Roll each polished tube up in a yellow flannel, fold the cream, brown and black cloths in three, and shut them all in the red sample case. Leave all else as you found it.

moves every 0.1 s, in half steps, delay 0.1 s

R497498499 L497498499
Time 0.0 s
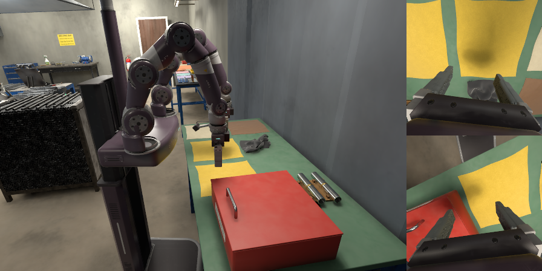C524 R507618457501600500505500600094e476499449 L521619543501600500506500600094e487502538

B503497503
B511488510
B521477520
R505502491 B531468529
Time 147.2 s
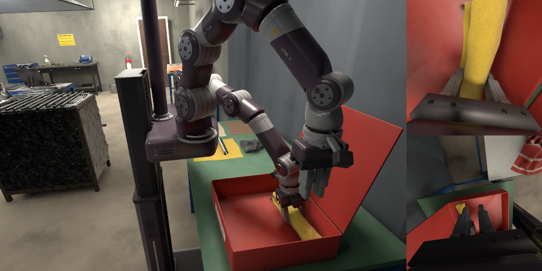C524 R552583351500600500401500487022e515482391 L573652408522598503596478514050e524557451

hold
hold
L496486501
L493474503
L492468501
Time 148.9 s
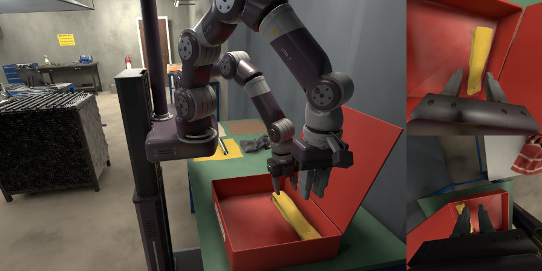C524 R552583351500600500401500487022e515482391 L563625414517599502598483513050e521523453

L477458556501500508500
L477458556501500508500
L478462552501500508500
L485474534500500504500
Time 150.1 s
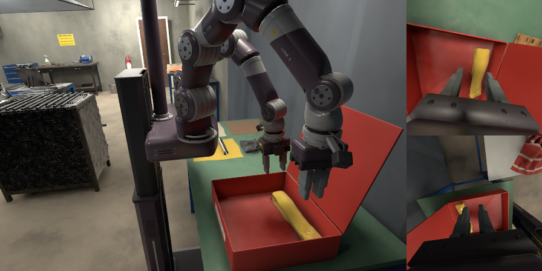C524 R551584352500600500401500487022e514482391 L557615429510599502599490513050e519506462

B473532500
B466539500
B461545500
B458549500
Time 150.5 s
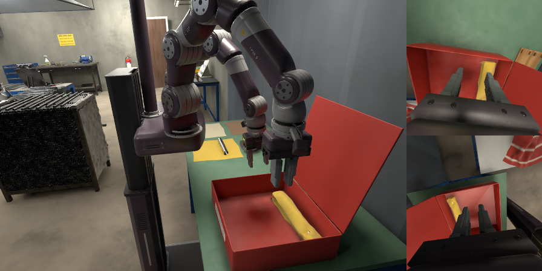C524 R537583365500600500401500487022e502481403 L542614442511599501599489513050e507506474

B457551500
B457550500
B458548500
B462544500
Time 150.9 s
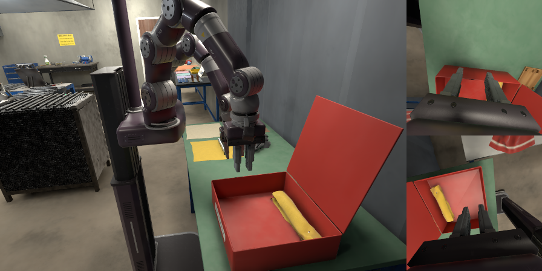C524 R516583383500600500401500487022e482482420 L522614460511599501599489513050e487506492

B467539500
B473531500
B480522500
B489513500
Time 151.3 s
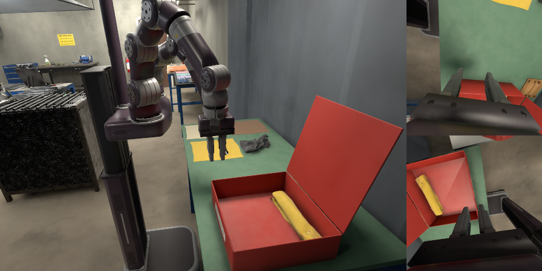C524 R501583397500600500401500487022e466482435 L506614474511599501599489513050e470506506

hold
hold
hold
hold
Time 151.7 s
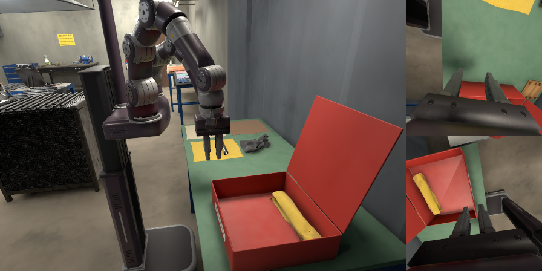C524 R499583398500600500401500487022e462482438 L505615475511599501599489513050e467506509

hold
hold
hold
hold
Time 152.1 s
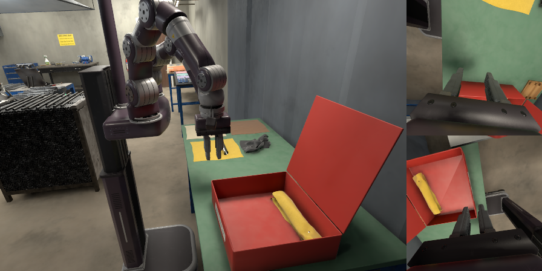C524 R499583399500600500401500487022e462482438 L505614475511599501599489513050e467506509

hold
R505504535500500500526 L505500528500500500497
R513510570 L510502558499500503500
R518512588 L513504575
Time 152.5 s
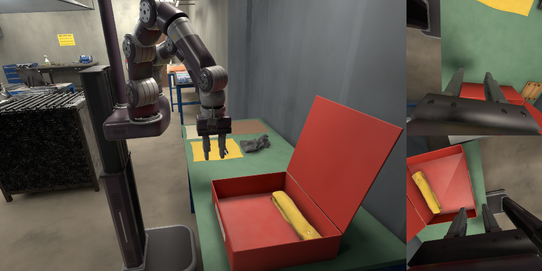C524 R500584402500600500401500487048e463482439 L506615478510599501599490513047e468506510

R518512588 L514504574499500503500
R516514584 L515504569501500502500
R517516581 L513504566501500502500
R517516581 L511504566501500502500
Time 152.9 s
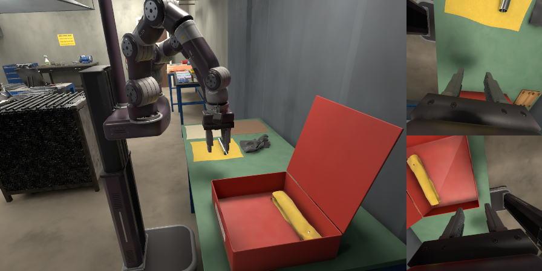C524 R505587420500600499401500487048e464480446 L509616493508600500599492513047e472503518

R517514581 L513504570501500502500
R518512583 L515504569501500502500
R517514586 L513504570501500504500
R517514586 L513504570
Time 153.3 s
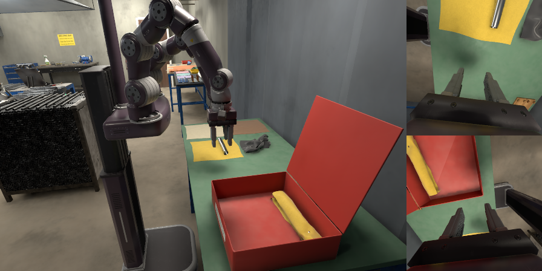C524 R509591437500600499401500487048e467481453 L513617507507600500599493513047e476502525

R518514583 L515504569501500502500
R517514581 L514504568
R516514584 L514504568501500502500
R516514584 L512504568501498502500
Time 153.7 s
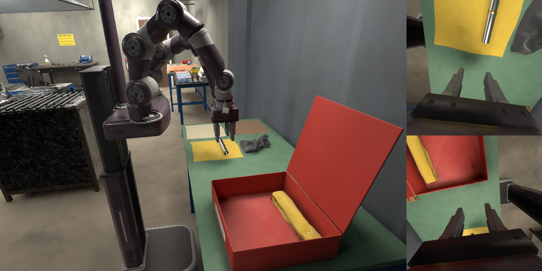C524 R514594454500600499401500487048e471482460 L516619522505600500599495513047e480501534

R518516583 L514504568501498502500
R520524582 L516508561501500502500
R519530581 L516512550
R519534581501500502500 L516514545500500500500
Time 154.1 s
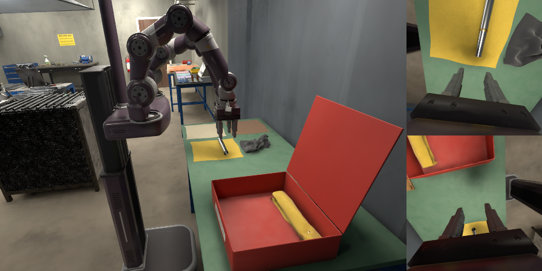C524 R518599471500600499401500487048e476485468 L519620535503600500599497513047e484502542

R520534578 L515512543
R521534580502500499500 L515512543501500502500
R519534581 L516512545
R519534581 L514514546
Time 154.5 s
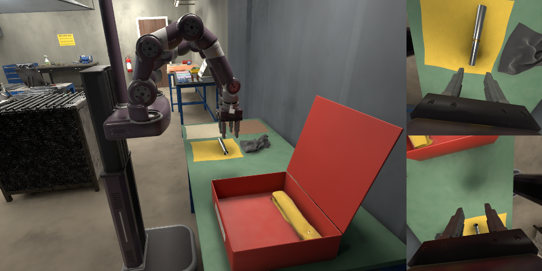C524 R523606487499600499401499487048e483492477 L523623544502600500599498513047e487505548

R521534580 L516514545500500500500
R520534578 L515514543
R520534578 L515512543
R520534578 L515512543
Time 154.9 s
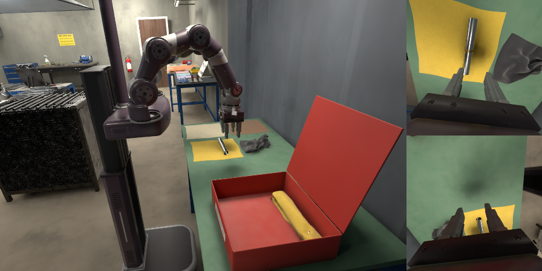C524 R528614504499600499401499487048e488500487 L527627554501600500599499513047e491509555

R521534580 L515512543500500500500
R521534580 L515514543501500502500
R521536580 L515514543
R520534578 L517512543
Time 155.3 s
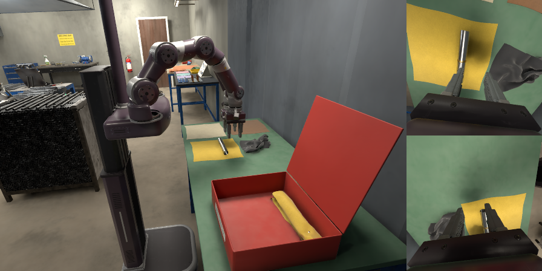C524 R532621520499600499401499487048e492510498 L531630563500600500599500513047e493513561

R520536576 L516514541
R517542564 L513522533500500500500
R514550552 L508532525
R514554546 L508536520
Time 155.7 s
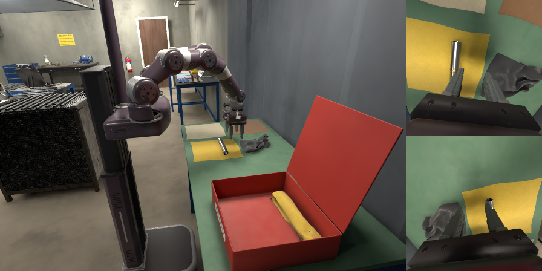C524 R536630535499600499401499487048e495523507 L534634572500600499599500513047e495518567

R516554545 L510538520
R515554543 L510538520
R512552540 L507534519
R506532526 L503520512
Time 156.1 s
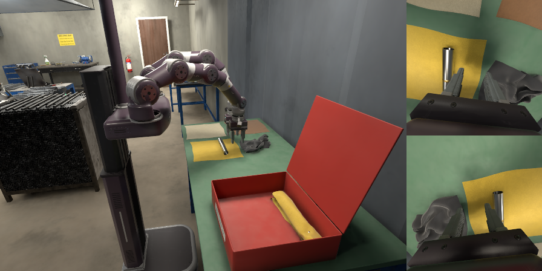C524 R540641544499600499401499487048e496538512 L536643576500600500599501513047e498527570

R502510510
R500498500
hold
hold
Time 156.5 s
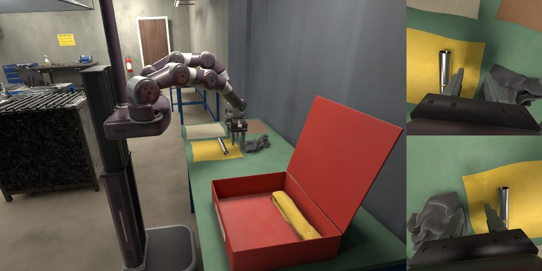C524 R540644547500600500401500487048e496545514 L536644577500600500599500513047e498529571

hold
R501500497 L501498497
L500498496
hold
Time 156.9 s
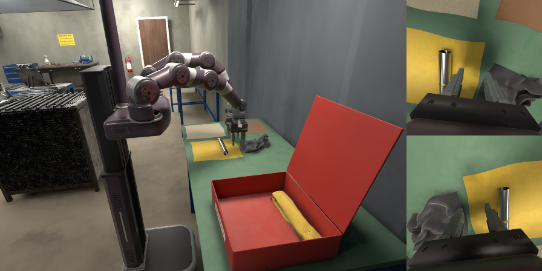C524 R541645547500600500401500487048e496545514 L537644577500600500599500513047e498530571

R499496496
hold
hold
R497510497 L497510497
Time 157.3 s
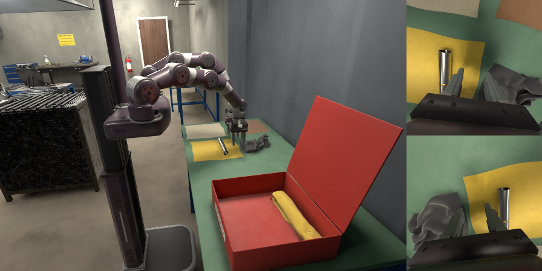C524 R541644547500600500401500487048e496545513 L537644577500600500599500513047e498530571

R495522498 L497522497
R495528498 L495528498
R495528498499500498500 L495526498
R495528498 L495526498501500497500
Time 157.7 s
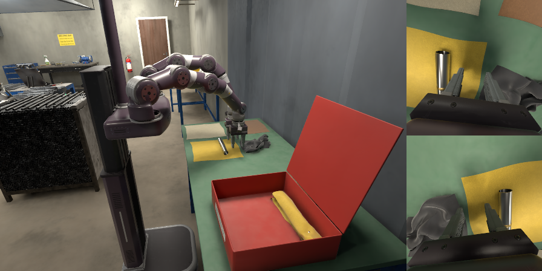C524 R541649547500600500401500487048e496549514 L536649577500600500599500513047e499533571

R495526498 L495526498
R497520497 L497520499
R497516499 L499514498
R497514499502500499500 L499512498
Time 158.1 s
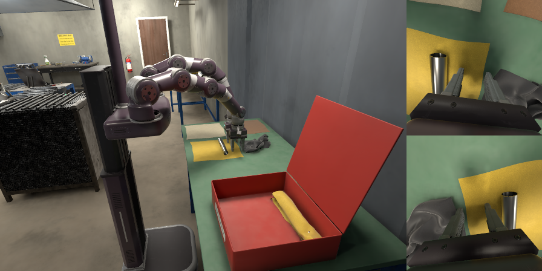C524 R540655546500600499401500487048e496554514 L536655577501600500599499513047e499538571

R497512499 L499510498
R499508496 L497506499
hold
hold
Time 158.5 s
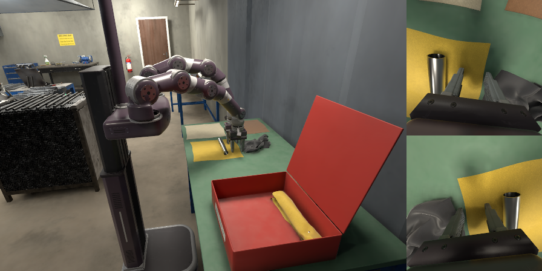C524 R540656547500600500401500487048e496556514 L536656577501600500599499513047e499540571

R499508496499500498497 L497506499500500500497
hold
R499506496499500498497 L497506499499500498497
hold
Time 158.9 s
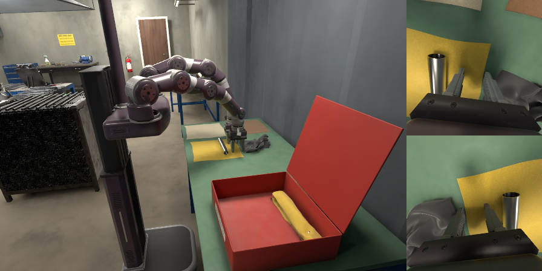C524 R540656547500600500401500487043e496556514 L536656577500600500599500513042e499540571

R499508498500500500497 L499506498502500499497
hold
R499506498501500497497 L500506500499500498497
hold
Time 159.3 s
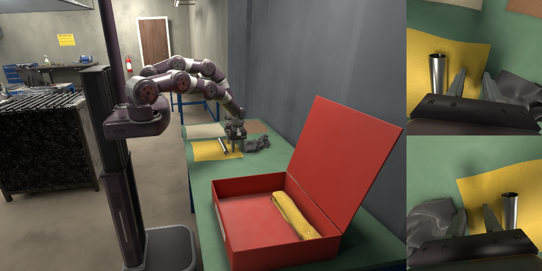C524 R540656547500600500401500487037e496557514 L536656576500600500599500513037e499540570

R499508498499500498497 L500506500499500498497
hold
R501508497500500500497 L499506498502500499497
hold
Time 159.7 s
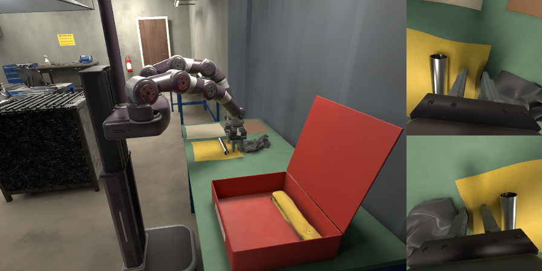C524 R540656547500600500401500487032e496557514 L536656577500600500599500513032e499540571

R499506496501500497497 L499506498499500498497
R499506496 L499506498499500498500
R499508496499500498497 L500506500499500498497
hold
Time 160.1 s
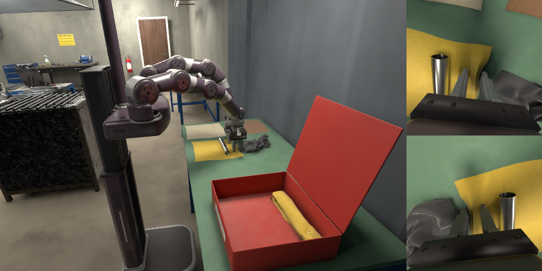C524 R540656547501600500401501487026e496556514 L536656576500600500599500513026e499540571

R499508498500500500497 L499506498502500499497
hold
R499508498500500500497 L499506498500500500497
hold
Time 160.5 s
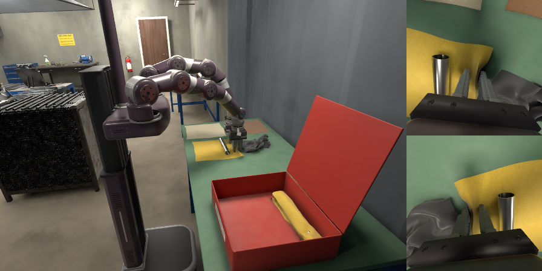C524 R540656547500600500401500487021e496557514 L536656576500600500599500513021e499540570

R499508496499500498497 L498506501499500498497
hold
L497506499500500500497
hold
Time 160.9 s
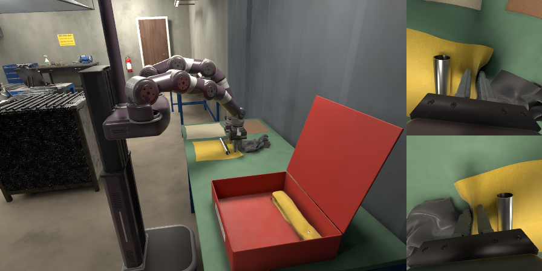C524 R540656547501600500401500487018e496557514 L536656577501600500599499513016e499540571

hold
hold
R499508498500500500492 L499506498501500497493
hold
R499508496500500500496 L497506499500500500496
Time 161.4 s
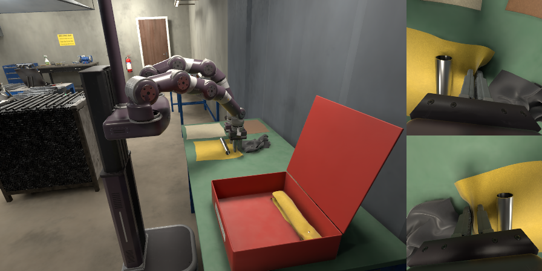C524 R540656547500600500401500487011e496557514 L536656577501600500599499513009e499540571

hold
R499508496499500498497 L497506499500500500497
hold
hold
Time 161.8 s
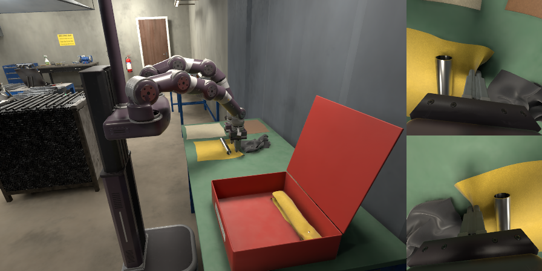C524 R540656547501600500401501487002e496556514 L536656576501600500599499513002e499540571

hold
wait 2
R497502497 L497500499
R497496497 L497494499
R497490497 L497490499
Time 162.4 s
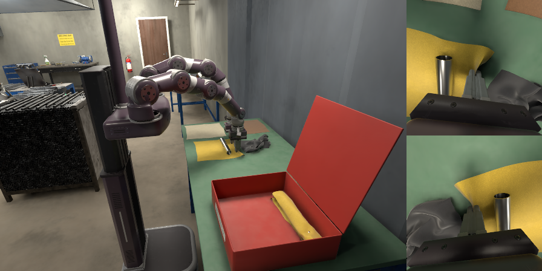C524 R540656547501600500401501487002e496556514 L536656577501600500599499513002e499540571

R496484495501500497500 L496484500501500497500
R494480496501500493500 L493482499501500493500
R492478497501500491500 L490480497500500489500
R490480496500500489500 L490480497502500488500
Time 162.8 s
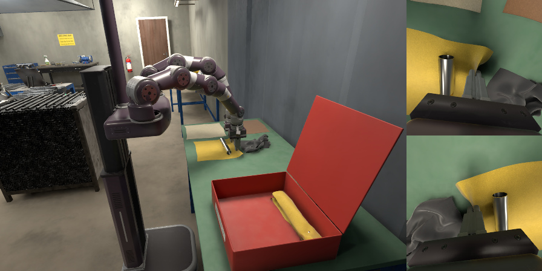C524 R540653547504600501401504487002e496551514 L535653577504600500599496513002e499536571

R490480496501500487500 L490480497502500488500
R489482494501500487500 L490482496502500488500
R485482495501500487500 L485482495501500487500
R483482496501500487500 L483482496503500486500
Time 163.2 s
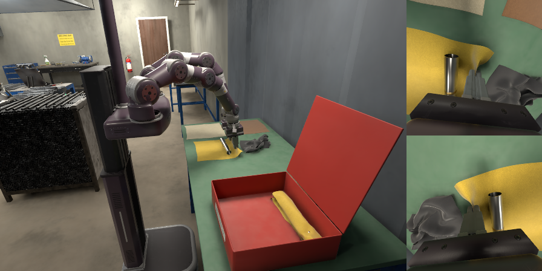C524 R538649546513599502402513487002e493543515 L534649576513599501598487513002e497530570

R483482496500500485500 L481482497503500486500
R483484494500500485500 L482486499503500486500
R483488494501500487500 L482488499501500487500
R483490494501500487500 L479492496501500487500
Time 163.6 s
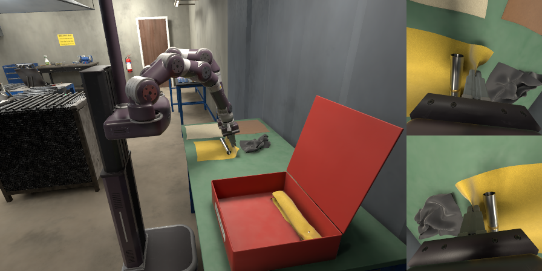C524 R534646546524597503404524487002e489536516 L530646576523597503596476513002e495525570

R480492493501500487500 L481492495500500485500
R478494494501500487500 L480492497503500486500
R479496496501500487500 L480494497502500488500
R479496496502500488500 L480496497502500488500
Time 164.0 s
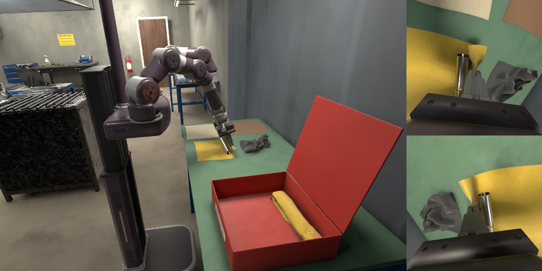C524 R531645545533594504406533487002e483534515 L526645575533594504594467512002e493523570

R480496493502500488500 L480498497502500488500
R478500494502500488500 L477502496502500488500
R476506494500500489500 L477504496502498488500
R475508493500500489500 L475506497503498490500
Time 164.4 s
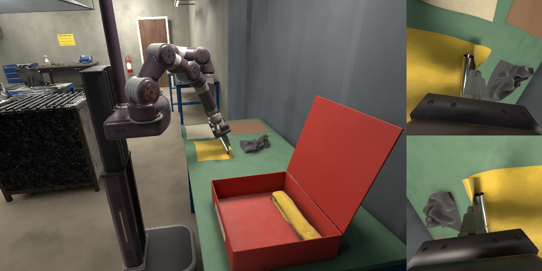C524 R526645545540591506409541488002e476535512 L522645575540591505591459512002e492523570

R475508493501500491500 L474508495503500490500
R478510494501500493500 L477508496
R480512493500502494500 L479510496501500493500
R480512493500502494500 L480514497
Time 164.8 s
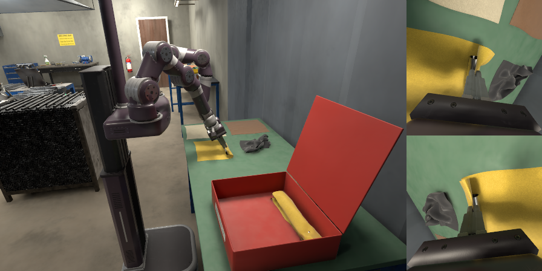C524 R522647544546589507412546488002e470539510 L518647574546589506588454512002e491526570

R483512494500500496500 L481512497500500496500
R488508496 L488506498501500497500
L493502499
hold
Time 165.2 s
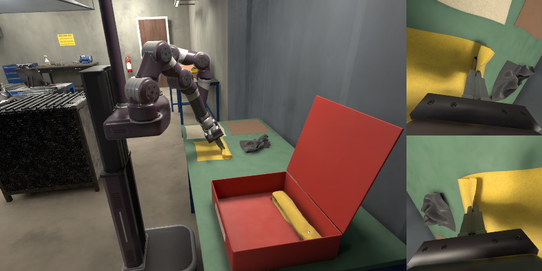C524 R519649544548588507413548488002e466542508 L515649574548588506587452511002e491530570

hold
hold
hold
R494500496501500497518 L494500500501500497518
R489500494500500496500 L488500498500500496500
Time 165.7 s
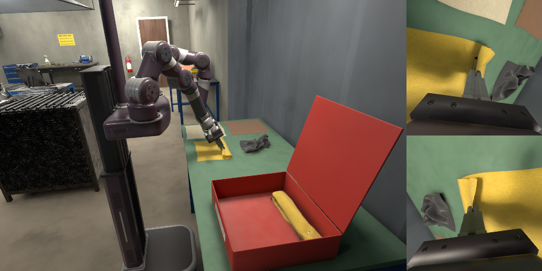C524 R519649544548588507413548488002e466542508 L515649574548587506587452511002e491530570

R485496495 L486496497
R487490499500500500500 L486490497501500502500
R486488497499500503500 L486488497
R486488497500500504500 L488488496499500503500
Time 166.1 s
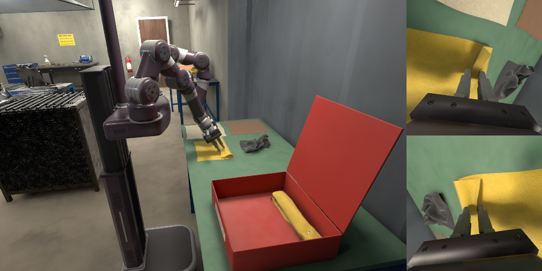C524 R516648543549587507414549488020e464542507 L512648574548587506587451511020e491530570

R488488496 L486488497499500503500
R488490496499500503500 L486488497
R490492497 L492492497501500502500
hold
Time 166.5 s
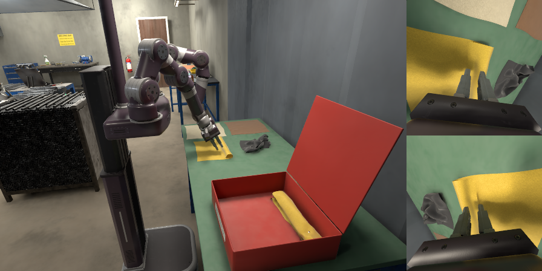C524 R514646543547588506413547488020e463539507 L510646573547588506587452511020e490527570

R499498498
hold
R499498498501500502536 L497498499501500502536
R499490498499500509500 L500490500499500507500
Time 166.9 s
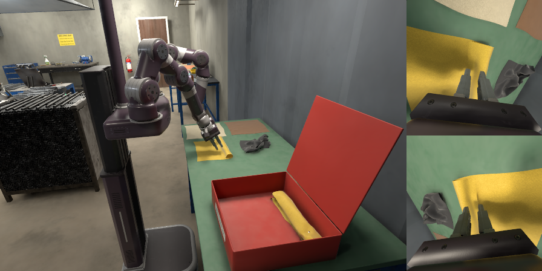C524 R514646543547588506413547488020e463538508 L510646573547588506588453511021e490527570

R504480499498502516500 L504480499497500514500
R504476500499502518500 L506476500499500518500
R504478500499500518500 L506476500499500520500
R509484501497500520500 L506484500498500522500
